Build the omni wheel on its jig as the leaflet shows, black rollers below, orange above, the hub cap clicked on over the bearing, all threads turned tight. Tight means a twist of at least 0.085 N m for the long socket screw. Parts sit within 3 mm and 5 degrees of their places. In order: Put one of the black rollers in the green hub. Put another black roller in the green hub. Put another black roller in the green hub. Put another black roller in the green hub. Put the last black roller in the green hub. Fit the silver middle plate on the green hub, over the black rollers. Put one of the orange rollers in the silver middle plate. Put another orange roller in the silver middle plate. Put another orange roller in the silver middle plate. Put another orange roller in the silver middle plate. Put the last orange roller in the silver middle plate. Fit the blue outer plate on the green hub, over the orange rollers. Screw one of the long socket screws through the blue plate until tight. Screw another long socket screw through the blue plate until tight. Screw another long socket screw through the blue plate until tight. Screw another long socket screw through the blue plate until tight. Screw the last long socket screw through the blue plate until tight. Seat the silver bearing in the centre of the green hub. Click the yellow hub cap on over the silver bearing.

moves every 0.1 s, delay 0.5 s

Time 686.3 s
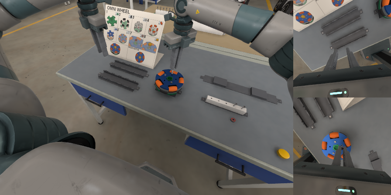C553 R533600372500600500588500547008e590539307 L445588385500600500572500430035e375536338

R501505499
R501504499
hold
hold
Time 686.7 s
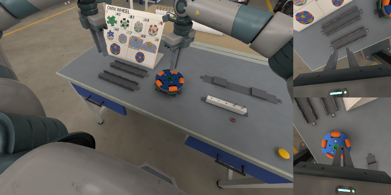C553 R533600371500600500582500557008e590539307 L445588385500600500572500430035e375536338

hold
hold
hold
R500501498
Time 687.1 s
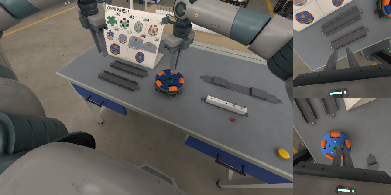C553 R533602371500600500582500557008e590540307 L445588385500600500572500430035e375536338

R500503498
R500508498
R501512499
R501515499
R501515499
R500512499
R500508498500503501500
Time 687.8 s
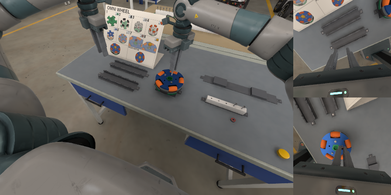C553 R533603371500600500582500557008e590541307 L445588385500600500572500430035e375536338

R500504498500523501500
R500501498500546500500
R500500498500564500500
R500500498500570500500
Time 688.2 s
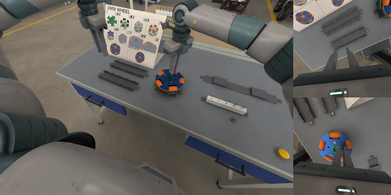C553 R533608371500600500582500557008e590543308 L445588385500600500572500430035e375536338

R500500498500572501500e499496500
R500499498500572500500
R500499498500573500500
R500499498500572500500
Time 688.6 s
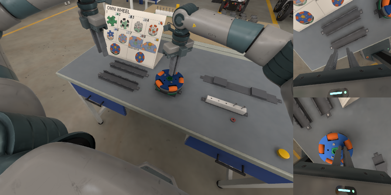C553 R533610371500600500593500538008e590545308 L445588385500600500572500430035e375536338

R500499498500572501500
R501499498500572501500
R501499498500572501500
R501499498500572500500
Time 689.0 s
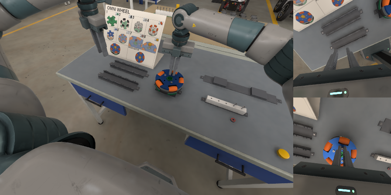C553 R533610371500600500590500456008e590543308 L445588385500600500572500430035e375536338

R501499498500572500500
R501499498500573500500
R501499498500573500500
R501499498500573500500
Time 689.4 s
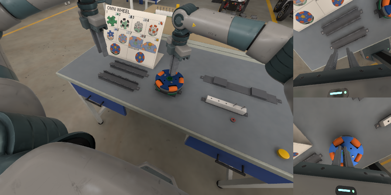C553 R533610371500600500526500404008e590542307 L445588385500600500572500430035e375536338

R500499498500572500500
R500499498500572500500
R500499498500572500500
R500499497500572500500
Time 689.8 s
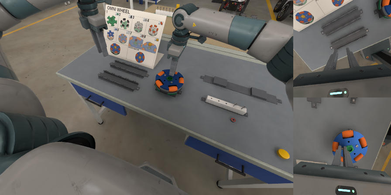C553 R533610371500600500445500417008e590541307 L445588385500600500572500430035e375536338

R500499497500572500500
R500499498500572501500
R500499498500572501500
R500499498500572501500
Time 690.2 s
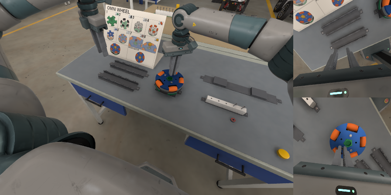C553 R533610372500600500401500487008e590540307 L445588385500600500572500430035e375536338

R500499498500572500500
R500499498500572500500
R500499498500571500500e494489500
R500499498500556500500e493484499
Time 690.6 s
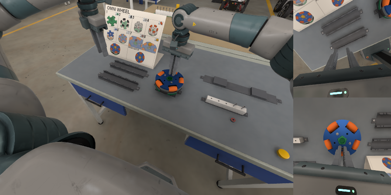C553 R533610371500600500425500567008e590538307 L445588385500600500572500430035e375536338

R500499498500533500510
R500499498500496500509e495493500
R500499498500462500500
R500499498500440500500
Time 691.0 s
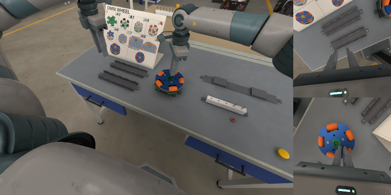C553 R533611372500600500501500600008e589536307 L445588385500600500572500430035e375536338

R500499498500431500500
R501498499500429500500
R501499499500429500500
R501499499500429500500
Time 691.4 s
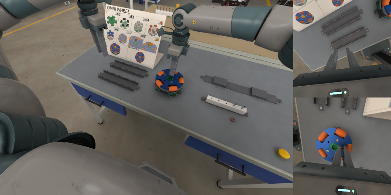C553 R533610371500600500546500589008e588531307 L445588385500600500572500430035e375536338

R500499499500430500500
R500499499500430500500
R500499499501430500500
R500499498501430500500
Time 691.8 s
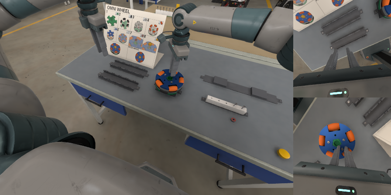C553 R533610371500600500473500596017e589533307 L445588385500600500572500430035e375536338

R501499498501430500500
R501499498500430500500
R501499499500430500500
R501499499500430500500
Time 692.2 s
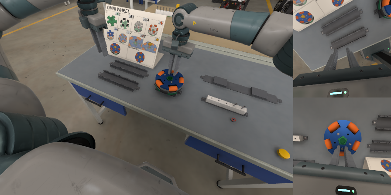C553 R533610371500600500411500545017e589536307 L445588385500600500572500430035e375536338

R500499499500430500500
R500499499500430500500
R500500498500430499500
R500499498500429500500
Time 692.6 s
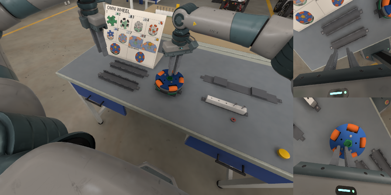C553 R533610371500600500407500465017e590538307 L445588385500600500572500430035e375536338

R500499498500429500500
R501499499500430500500
R501499499500430500500
R501499499500430500500
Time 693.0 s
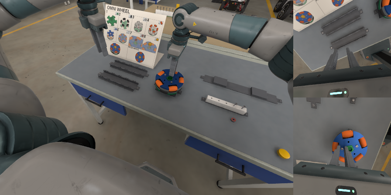C553 R533610371499600500463500407017e590540307 L445588385500600500572500430035e375536338

R500499499500430500500
R500499498501430500500
R500499498501430500500
R501499498500430500500
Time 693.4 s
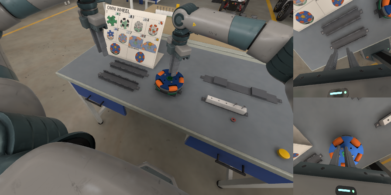C553 R533610371500600500544500410017e590542307 L445588385500600500572500430035e375536338

R501499499500430499500
R500500499500446499500
R500499499500468500483
hold
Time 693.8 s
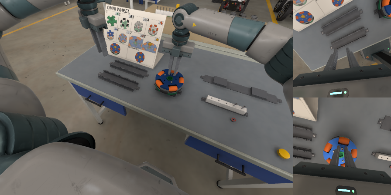C553 R533610371500600500596500472017e590543307 L445588385500600500572500430035e375536338

hold
hold
hold
hold
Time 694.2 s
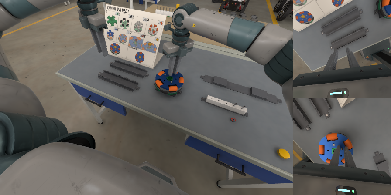C553 R533610371500600500587500549017e590544308 L445588385500600500572500430035e375536338

hold
R500498498
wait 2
R500498497500524500500
R500498497500548500500
